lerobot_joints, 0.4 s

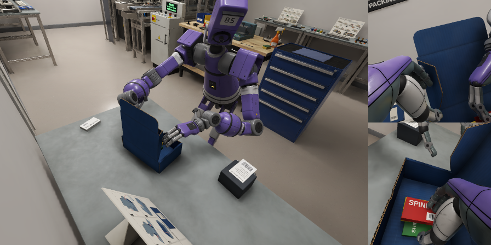R joints 92 12 -48 54 76 -84 -40, 593 -26 70, -21 -5 -98, 28 95 -11, 51, tips 15 13 124, 21 80 125, 4 78 124, -13 79 121. L joints 48 33 -24 116 14 -41 45, 600 114 155, 58 -41 -71, -78 -1 -63, 51, tips 15 -13 125, 21 -78 125, 4 -81 126, -13 -81 122. Torso joints 397. Base. Camera 1049 478 739, -65 -42 -63, -61 79 10
{"right_j1.pos": 92.4, "right_j2.pos": 12.3, "right_j3.pos": -48.3, "right_j4.pos": 54.4, "right_j5.pos": 76.0, "right_j6.pos": -84.2, "right_j7.pos": -40.3, "right_grip.pos": 53, "right_thumb_x.pos": 15.2, "right_thumb_y.pos": 13.4, "right_thumb_z.pos": 124.1, "right_index_x.pos": 20.8, "right_index_y.pos": 80.5, "right_index_z.pos": 125.0, "right_middle_x.pos": 4.5, "right_middle_y.pos": 77.9, "right_middle_z.pos": 124.4, "right_ring_x.pos": -12.6, "right_ring_y.pos": 78.8, "right_ring_z.pos": 121.1, "left_j1.pos": 48.5, "left_j2.pos": 33.1, "left_j3.pos": -24.1, "left_j4.pos": 116.4, "left_j5.pos": 13.6, "left_j6.pos": -41.1, "left_j7.pos": 45.4, "left_grip.pos": 53, "left_thumb_x.pos": 15.0, "left_thumb_y.pos": -13.2, "left_thumb_z.pos": 124.6, "left_index_x.pos": 20.8, "left_index_y.pos": -77.5, "left_index_z.pos": 124.6, "left_middle_x.pos": 4.4, "left_middle_y.pos": -80.9, "left_middle_z.pos": 125.7, "left_ring_x.pos": -12.5, "left_ring_y.pos": -81.3, "left_ring_z.pos": 121.5, "t1.pos": 396.7, "forward.pos": 0.0, "left.pos": 0.0, "turn_left.pos": 0.0}

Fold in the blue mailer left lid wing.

{"right_j1.pos": 92.4, "right_j2.pos": 11.5, "right_j3.pos": -48.9, "right_j4.pos": 51.9, "right_j5.pos": 75.4, "right_j6.pos": -84.0, "right_j7.pos": -40.8, "right_grip.pos": 58, "right_thumb_x.pos": 15.3, "right_thumb_y.pos": 12.8, "right_thumb_z.pos": 124.1, "right_index_x.pos": 20.8, "right_index_y.pos": 81.3, "right_index_z.pos": 125.0, "right_middle_x.pos": 2.2, "right_middle_y.pos": 88.7, "right_middle_z.pos": 127.9, "right_ring_x.pos": -13.8, "right_ring_y.pos": 88.6, "right_ring_z.pos": 122.6, "left_j1.pos": 48.6, "left_j2.pos": 20.2, "left_j3.pos": -26.3, "left_j4.pos": 113.4, "left_j5.pos": -8.6, "left_j6.pos": -44.3, "left_j7.pos": 45.7, "left_grip.pos": 54, "left_thumb_x.pos": 15.1, "left_thumb_y.pos": -13.2, "left_thumb_z.pos": 124.6, "left_index_x.pos": 22.2, "left_index_y.pos": -80.4, "left_index_z.pos": 125.8, "left_middle_x.pos": 4.1, "left_middle_y.pos": -81.1, "left_middle_z.pos": 125.6, "left_ring_x.pos": -12.7, "left_ring_y.pos": -81.6, "left_ring_z.pos": 121.5, "t1.pos": 396.5, "forward.pos": 0.0, "left.pos": 0.0, "turn_left.pos": 0.0}
